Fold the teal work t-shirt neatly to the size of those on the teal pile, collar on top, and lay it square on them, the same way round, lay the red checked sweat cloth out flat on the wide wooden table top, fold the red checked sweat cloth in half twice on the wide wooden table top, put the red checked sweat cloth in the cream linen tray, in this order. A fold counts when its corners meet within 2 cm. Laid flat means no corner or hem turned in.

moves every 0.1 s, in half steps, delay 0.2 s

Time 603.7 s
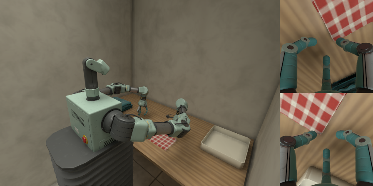C521 R579667470491599490569513572049t500468647i528516647m472516647e562615408 L509667541491599490432487428049t500533647i528484647m472484647e447595525

hold
hold
hold
L500498497
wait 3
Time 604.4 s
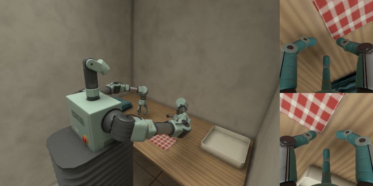C521 R579666470492599491569512572050t500467647i528516647m472517647e562614408 L508666541491599491432488428050t500533647i528484647m472484647e446594526

R495496496t500499500i501501500m499500500 L498496493501506498500t500502500i502499500m498499500
R491496495503498500500t500498500i502502500m498501500 L500496487500512497500t500503500i503498500m497498500
R488496493503496500500 L499496479500520497500t500504500i504498500m496498500
R483496492504494498500t500498500i503501500m498501500 L499496469500526497500
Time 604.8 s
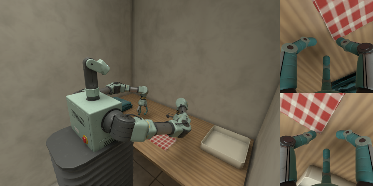C521 R579666470492599491569512572050t500467647i528516647m471517647e562614408 L509666541491599491431488428050t500534647i529484647m471483647e447594526

R480498489502492497500t500498500 L498498460501534496500t500504500i504498500m496498500
R479498488502490497500t500498500i502501500m498501500 L501498454501540496500
R477500487502490497500t500498500 L500500452501544496500t500504500i504498500m496498500
R474500487504490498500t500498500i502501500m498501500 L502500450501546496500e503502500
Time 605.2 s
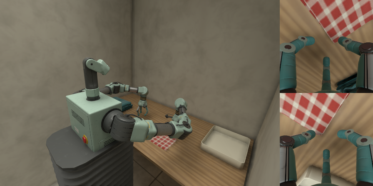C521 R577666469493599493567510574056t500464647i531518647m469518647e563615405 L509666537492599493422489439059t500538647i533481647m467481647e445594526

R474502487504490498500m498501500 L502502450501546496500t500504500i504498500m496498500
R474504487504490498500t500498500i502501500m498501500 L500504452501546496500
R474504487504490498500 L500506449501546496500t500504500i504497500m496497500
R474506487504490498500t500498500i502501500m498501500 L499508450501546496500t500503500
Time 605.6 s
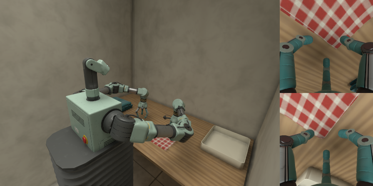C521 R573666467495600494562508578060t500462647i533519647m467519647e564617401 L509666529493600495408492461068t500542647i536479647m464479647e444594527

R474508487504490498500 L500508449501546496500t500505500i504497500m496497500
R476510488504490498500t500497500i502502500m497502500e492524491 L500510452501546496500
R476512488502490497500t500498500m498501500 L502512450501546496500t500505500i504498500m496498500
R476514488502490497500t500498500i502501500m498501500 L502514450499546494500
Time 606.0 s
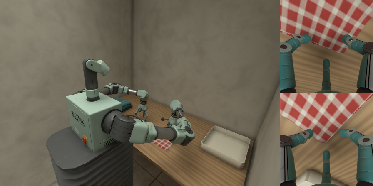C521 R569668465497600496558505582064t500460647i535520647m465520647e565619398 L510668521495600498401495487077t500547647i540477647m460476647e443596527

R475514490502492497500 L502514450499546494500t500504500i504498500m496498500
R476516488504492498500t500498500i502501500m498501500 L500516452501544496500t500504500i504498500m496498500
R478514490504492498500t500498500 L501514454501540496500t500504500i504498500m496498500
R480514489504492498500t500497500i503502500m497502500 L498514460501536496500t500504500i504498500m496498500
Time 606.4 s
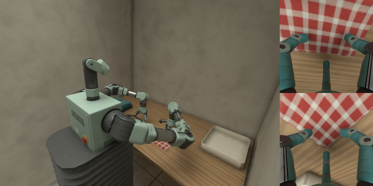C521 R566670464499600498553503585068t500458647i537521647m463521647e564623396 L510670513497600499401497514087t500552647i544474647m456474647e443599527

R483510492m498501500 L499510469501528496500t500504500i504498500m496498500
R487508494501496498500 L497508478500522497500
R491508495 L500506487
R494508498 L498510493
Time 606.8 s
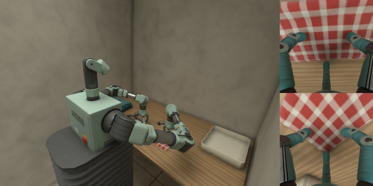C521 R562673462500600500549500587074t500455647i539523647m461522647e563626393 L510673506499600500406500535097t500557647i549472647m451472647e444602526

R496512499 L498514496
R497516500 L498518499
R498516499 L498516499
R498512499t500497500i502501500m497502500 L497512500
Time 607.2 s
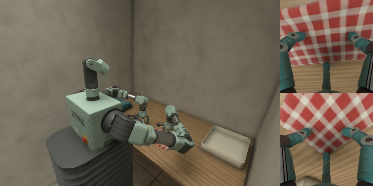C521 R562675462500600500548500587075t500455647i540523647m461522647e563628393 L510675505500600500408500540100t500558647i550471647m450471647e444604526

R498506499 L497506500
Rt500498500m498501500
hold
Rt500498500i503502500m498501500
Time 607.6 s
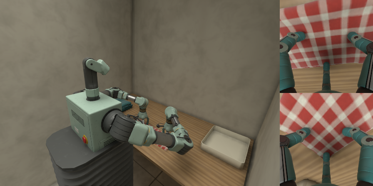C521 R562678462500600500548500587079t500452647i541524647m459524647e562629392 L510678505500600500408500540100t500558647i550471647m450471647e444606525

hold
Rt500498500
Rm499501500
Rt500497500i502501500m497502500
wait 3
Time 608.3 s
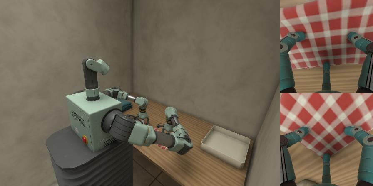C521 R562678462500600500548500587087t500449647i544526647m456526647e562630392 L510678505500600500408500540100t500558647i550471647m450471647e444606525

Rt500497500i503502500m497502500
hold
Rm498501500
hold
Rt500497500i503501500m498501500
hold
Rm498501500
hold
Rt500497500i502502500m497502500
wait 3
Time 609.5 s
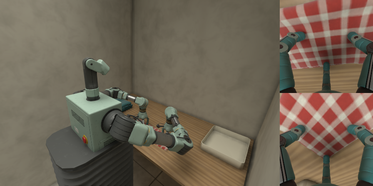C521 R562678462500600500548500587100t500442647i550529647m450529647e562630392 L510678505500600500408500540100t500558647i550471647m450471647e444606525

Rt500497500i503501500m497501500
hold
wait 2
Rt500497500i503502500m497502500
hold
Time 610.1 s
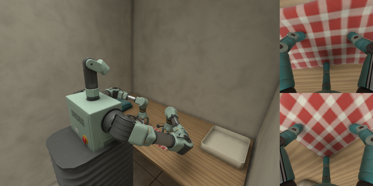C521 R562678462500600500548500587109t500437647i554531647m446531647e562630392 L510678505500600500408500540100t500558647i550471647m450471647e444606525

Rt500498500
hold
Rt500498500i502502500m498502500
hold
Rt500498500i502501499
hold
Rt500497500i503501500m497501500
Ri503501500
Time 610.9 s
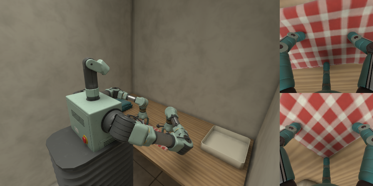C521 R562678462500600500548500587119t500432647i558534647m442534647e562630392 L510678505500600500408500540100t500558647i550471647m450471647e444606525

Ri502501500
hold
Rm500500499
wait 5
R500498500
hold
hold
hold
L498498499
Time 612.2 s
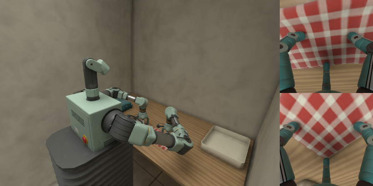C521 R562678462500600500548500587125t500430647i561535647m439535646e562630393 L510678505500600500408500540100t500558647i550471647m450471647e444606525

R496500499 L498500499
L498502499
R497502500 L498504499
R498502499
R498502499500498500500 L497504498
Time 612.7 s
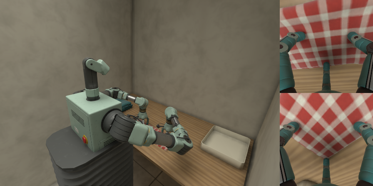C521 R562679462500600500548500587125t500430647i561535647m439535646e561630393 L510678505500600500408500540100t500558647i550471647m450471647e444606525

R502502501500496500500 L495504496500498500500
R505500507500492500500 L492502494500494500500
R507500513500488500500 L489502488500488503500m501499500
R511500519500482500500m500501501 L484502485500482503500i500499499
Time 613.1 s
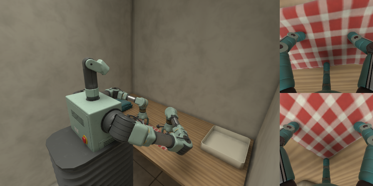C521 R562679463500600500547500588125t500429647i561535647m439535646e561630393 L510679505501600500408501539100t500558647i550472647m449471647e444607525

R513500526500476500500e484510533 L482502481500476503500m502500499
R515500530500474500500 L482502478500474500500
R512500533500472500500 L482502475500472500500i501499500m502502500
R511500534500472500500 L482502475500472500500i502499500
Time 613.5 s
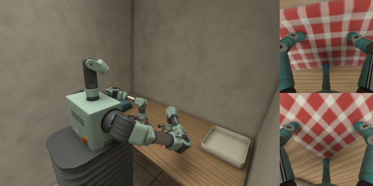C521 R564679466500600500538500593126t500429647i561535647m438535647e560630396 L508679502500600500404500530100t500558647i549471646m449469646e443606526

R511500534500470500500 L481500472499470502500
R510500536500470500500m502501500 L481502472499472502500m501502501
R508500535500470500500 L484502472499472502500
R505500535500472500500 L484502472500472500500i502500501m502503501
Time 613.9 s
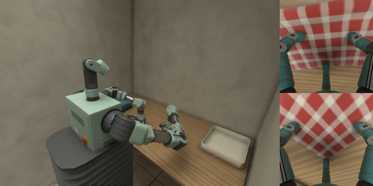C521 R566679472500600500523500597126t500429647i561535647m438535647e558631402 L506679498501600500401501514100t500558647i550471646m449470646e442605526

R502500532500474500500i499501500 L486502473499472502500
R502500530500476500500 L486502476499476502500
R500500526500480500500 L489502481499480502500t500500499m503503500
R501500518500484500500 L493502484499486502500
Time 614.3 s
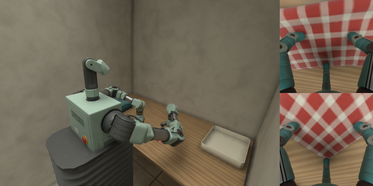C521 R568679477500600500507500600125t500429647i561535647m439535647e555630408 L503679494501600500400501498101t500558647i550471647m449471647e442604526

L494502488
R498500503 Lt500500501
Rt500501500 Lt500500501
Lm502501501
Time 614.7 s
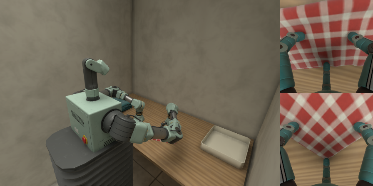C521 R568679481500600500499500600125t500429647i561536647m439535647e554629412 L503679492501600500401501490100t500558646i551471647m450472646e443604526

Ri501500500 L497502498i501501500
hold
R497500500500498500500 L495502496500498500500
R498500503500496500500 L495502493500496500500
R498500509500492500500 L495502491499492502500
R498500516499488502500 L494502485499488502500
R497500520500484500500 L492502481499484502500i500500499
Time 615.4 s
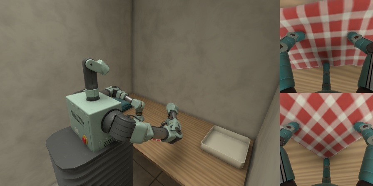C521 R568679481500600501498499600125t500430647i561536647m439536647e553629412 L502679492501600500401501489100t500558647i551471647m450471647e443603526

R494500526500480500500 L493502477499480502500
R493500531500474500500m501500500 L491502473499476502500e511508493
R491500537500470500500 L492502468499472502500
R489500540500468500500 L491502467499468502500i500500501
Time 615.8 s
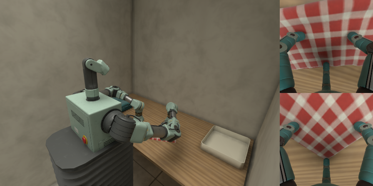C521 R568679484500600501490499599125t500430646i561535647m439536647e552628416 L502679490501600500402501481100t500558647i551471646m450471647e444603526

R486500540500468500500 L492502465499468502500m501502500
R483500540500468500500 L493502464497466500500
R482500539500466500500i499500500 L496502463497468500500
R479500539500466500500 L496502463499466502500
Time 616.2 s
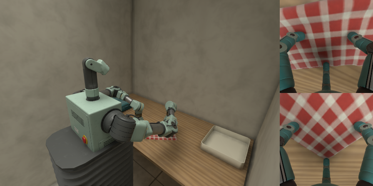C521 R567679491500600500473500596125t500430646i561535647m439535646e548625423 L501679485500600501407501464100t500558647i550471647m450471647e446603525

R477500538498466499500m500500501 L499502463499468502500i500499500m502502500
R476500537500466500500 L499502463499466502500
R473500534500466500500 L500502464500466500500
R470500535500466500500 L503502464500466500500i501500500
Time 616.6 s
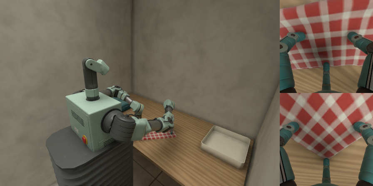C521 R565679498500600500455500589125t500430646i561535647m439535646e543621430 L500679479500600500415500447100t500558647i550471647m449471647e449602523

R467500532500466500500 L504502463499468502500i502500500
R465500531500466500500m502501500 L505502465499468502500
R465500528498466499500t500500501 L505502465499466502500i502501500
R460500527498466499500 L506502467500466500500
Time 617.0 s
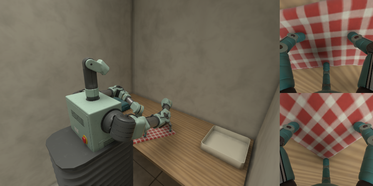C521 R561679504500600501439499579125t500430647i561535647m438535647e538617437 L501679474501600501427501432100t500558647i549470647m450471646e453600521

R460500524498466499500 L509502466500466500500
R460500522500468500500t500501500i501500500 L509502469499470502500
R461500517500472500500 L510502472497472500500
R464500513500476500500 L507502475497476500500t500500499e516510487
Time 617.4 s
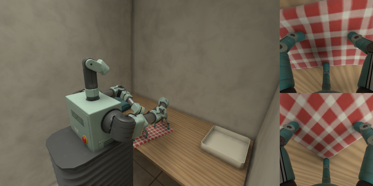C521 R555679510500600500425500566125t500429647i561535646m439535647e531613444 L502679469500600501441501419100t500558647i550471647m450471646e458599518

R469500506500480500500t500501499i500501500 L506502479500480500500e514508488
R498496493500500500500 L498498499500500500500e500500500
Le493500505
Ri499501500 Lt500500501m501502501
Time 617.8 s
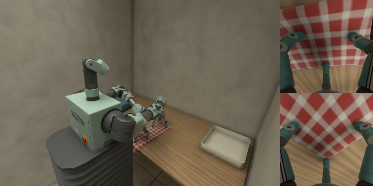C521 R550679514500600500416500554125t500430647i562535646m439535647e525610448 L504679465500600500453500411100t500558646i550471647m450471646e461599516

Rm501500500 Lm500500501
Rt500499501 Li499500500
Ri499499501m500499500
Lm499498500
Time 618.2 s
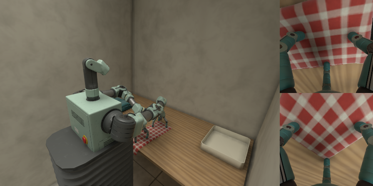C521 R551679513500600500417500556125t500430646i562536646m440537647e526610448 L504679466500600500451500413099t500558647i551471647m451473647e461598516

Ri499499500
R495494491m500498500
R495486491
R496476489t500500499m499499500 Lm498498500
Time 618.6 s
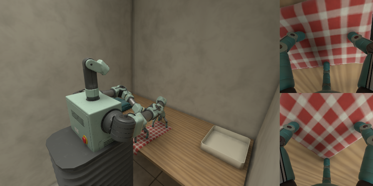C521 R551679513500600500418500557125t500429647i561536647m440536647e526610448 L504679466500600500451500413099t500558647i551471647m451472647e461598516

R494466488i501500500
R496464486
R494466488
R497474488502502501500t500503501i496498501m504498501
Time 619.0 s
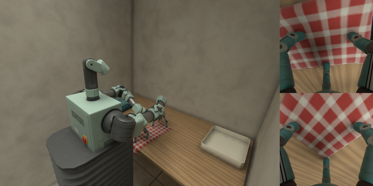C521 R551676513500600500418500557124t500429646i560535647m439535647e528612445 L504679466500600500451500413100t500558647i551471647m450472647e461598516

R498480483503508502500t500507502i491495502m509495502
R500486474505516504500t500502500i498499500m502499500 Lm499498499
R503486464508524506500t500504500i496497500m505498500
R505484455509530507500t500497499i502501499m498501499
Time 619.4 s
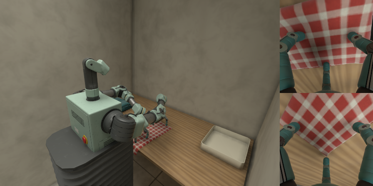C521 R551672512500600501418499558118t500432647i558533647m442533647e532614442 L504679466500600500451500413100t500558647i551471647m450471647e461598516

R507482449510536510500t500502500i496497500m504498500 L501498496500498500500m499499500
R508480448511538512500i500500499m499500499 L503498493
R508480448511538512500t500504500i497498500m504498500 L505500491500496500500
R508482448511538512500i500500499m500500499 L504500488500494500500
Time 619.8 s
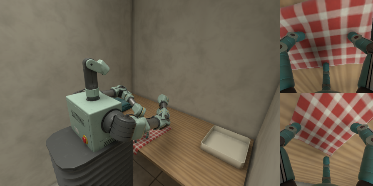C521 R552670506497600506429493570114t500433647i555532647m445532647e540621433 L504679466500600500451500413101t500558647i551471647m449470646e461598516

R507480449511538512500t500503500i495498500m504498500 L506500487500492500500
R507482449511538512500i499500500m500500499 L507500485500492500500m501501500
R507482449512538510500t500503500i496498500m504498500 L507500485500494500500
R509482451512538510500i501500500m501500500 L507502485500494500500
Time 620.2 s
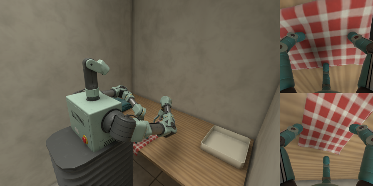C521 R553667497493599515447484583107t500438647i553530647m447530647e548627421 L505679464500600500454500411101t500558647i550471647m448469646e462598515

R507482452511536512500t500502500i496497500m504497500 L506502487500494500500t500500499i501500500m501502501
R507484459510532510500t500502500i499500500m500499500 L504502488500494500500m502502501
R503486467507526508500t500503500i495497500m504497500 L503502490500494500500
R502490478505516504500t500501500i501501500m499501500 Lm503503501
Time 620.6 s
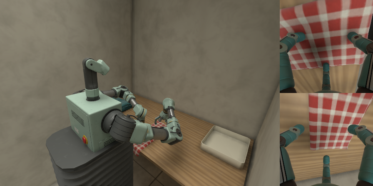C521 R555664490492597524467475591101t500440647i551529647m450529646e554630409 L506679462500600501457501410101t500558647i549471646m448470646e464598514

hold
R498496496502502501500 Lt500500501
hold
Li502500500m504503500
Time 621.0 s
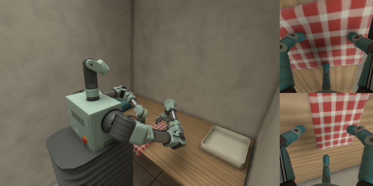C521 R555663485492596528479471593098t500442647i549528647m451528646e557632403 L507679461500600501460501409101t500558646i550471646m448470647e465598513

hold
Lm503503500
Li502501501
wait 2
Li501501500
hold
Rt500501500i499499500m501499500
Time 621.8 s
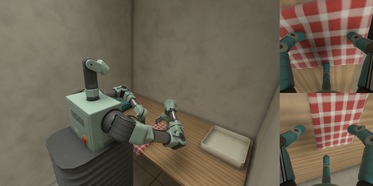C521 R555663485491596528479470593100t500442647i550529647m450529646e557632403 L507679461500600501460501409100t500558647i551471647m450472646e465598513

R497498495500502500500t500505500i494497500m506497500 L498496499
R493498492502506501500t500503500i498499500m502499500 L498488499t500501499
R491496485505508504500t500503500i496498500m504498500 L498476499
R489496481506512505500t500501500i500499500m501500500 L496466499i500499500m500500501
R487496477508514506500i496498500m504498500 L494464501i499499500m499499500
R482496475509518507500t500505500i491495500m509495500 L494470501t500497501i497500500m500499500
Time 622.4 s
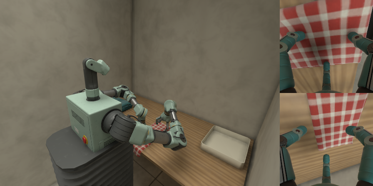C521 R555663484491595530483469593091t500446647i546527647m454527646e557632402 L507677461500600501460501409099t500559646i551472647m452473647e465597513

R478496473511520509500t500500499i499499500m501499500 L493478505500502497500t500495501i495502500m505502500
R478496470511522509500t500505500i495497500m505497500 L493482509502504494500i498501500m502501500
R475496470511522509500t500501500i503502500m497502500 L488484516504508488500i497502500m503502500
R474496472511522509500t500501500i501501500m499500500e493528461 L485482522505510484500t500495500i493504500m507504500
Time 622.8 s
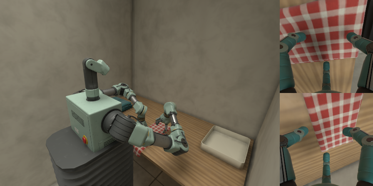C521 R552662480490593536494463593083t500448646i542524647m459524646e558635395 L506672461501600501459501409094t500555647i548472647m453473647e465592513

R471498472512522510500t500501500m498501500e489530463 L480480528506514479500t500502500i499501500m500500499
R472498475512522510500t500501500i499500500m501500500e487530462 L478478534509516476500t500497500i495503500m505503500
R470498473512522510500t500504500i495497500m505497500e487528462 L477478535508518473500t500498500i500500499m499499500
R472498475511522509500t500503500i498499500m502499500e488528464 L478478537508518473500i498501500m501500500
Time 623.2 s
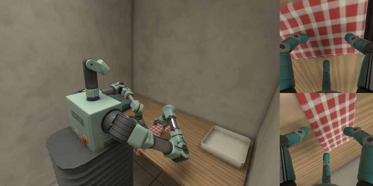C521 R548662476491590544508457590082t500450647i542525647m458524646e557639388 L504670465510599503454508412087t500553647i544474647m456475647e460591517

R469500475511522509500t500504500i496497500m504497500 L480480538508518473500t500498500i497502500m503502500
R466500478511522509500t500501500i500499500m500499500 L483482537510516475500t500495499i492505499m509505499
R465500480512522510500t500501500 L484486539511516473500t500499500i499501500m501501500
R465500480512522510500i499500500m501500500 L486488537510518472500t500494499i494503499m505503499
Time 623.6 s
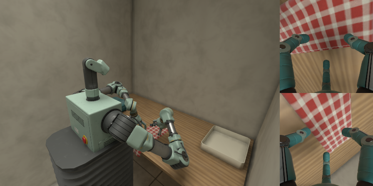C521 R543662472492586551522452585074t500454647i539523647m461522647e555644381 L502666472526596506447520418080t500550647i541476647m459476647e450592524

R464500481512522510500t500504499i494497499m505497499 L487490538510518472500t500498500i501499500m498499500
R464500481512522510500t500503500i498499500m502499500 L488490537508518473500t500497500i499500500m501500500
R463500483512524510500t500503500i496498500m504498500 L490494538510518475500t500498500i497502500m503502500
R460502483511524509500t500502500i499500500m500500501 L493496538510518475500t500497500i499501500m502501500
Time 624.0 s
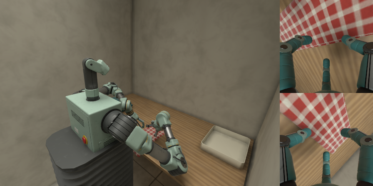C521 R538663469495582558535448577069t500456646i536521646m464521646e552649376 L500664478542591508443533424071t500545646i537478646m463478646e438596529

R460502486511522509500t500503500i496497500m504498500e462536487 L496498537510518472500t500497500i497502500m504502500
R462502487509520507500i499499500m501500500 L496498537510518472500t500497500m501501500
R468502489509518507500t500503500i496498499m504498499 L498500534507516475500i497502500m503502500
R472500490508514506500i499500500m501500500 L499500530507514478500t500494499i492505499m508505499
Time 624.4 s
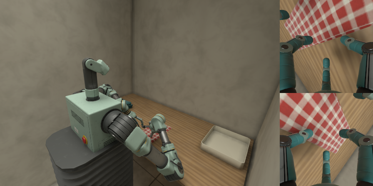C521 R532663467499577563548445568063t500460646i534519647m466519647e547654372 L500664485556583507442545433066t500542646i535480646m465480646e424601533

R478500493506512505500t500503499i496498499m504497499 L500502523505510484500t500499500i499500500m501500500
R484500495505508504500t500501500i501500500m499500500 L500500516504508488500t500495499i495503499m505503499
R488500496 L501500508503504493500t500500501i503498501m497498501
R494500498502502501500t500499501i502501501m498501501 L500498503
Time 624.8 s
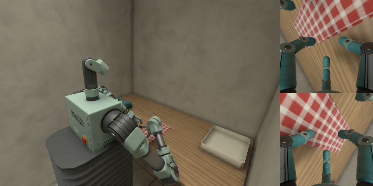C521 R527664465502574567556444561057t500463646i531518646m469518646e541659370 L500664490566575505443554439056t500538646i531482646m470482646e412606534

R497498498
hold
hold
B496499500
B485497500
